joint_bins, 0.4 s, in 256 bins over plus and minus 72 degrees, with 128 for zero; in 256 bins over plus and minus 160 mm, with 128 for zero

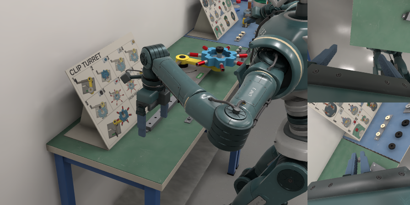R joints 88 109 -99 97 -116 26 56, 412 -678 166, 75 -34 -56, -60 -72 -36, 10. L joints 110 98 -97 125 -85 101 -152, 301 418 181, 1 0 -100, 0 -100 0, 110. Torso joints 412. Base. Camera -200 1233 798, 45 -74 -50, -85 -53 1

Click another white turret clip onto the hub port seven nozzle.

131 124 141 137 140 177 173 0 128 128 128 128 128 128 128 255 128 128 128 128
